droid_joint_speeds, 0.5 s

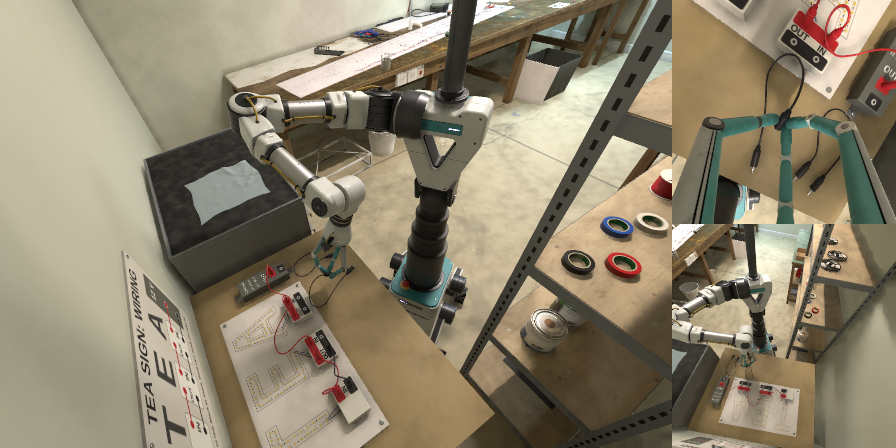R joints 112 47 -117 125 -104 78 14, 446 -188 60, 26 -16 -95, -42 -91 4, 6, tips 0 -14 199, 4 6 197, -4 6 197. Torso joints 319. Base. Camera 860 178 835, -56 -42 -72, -50 86 -11

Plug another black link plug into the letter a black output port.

[-0.22, -0.65, -0.22, 0.05, -0.99, 0.76, 0.95, 1.00, 0.000, 0.000, 0.000, 0.000, -0.003, -0.001, 0.000, 0.000, 0.000, 0.007, 0.000, 0.000, 0.000]
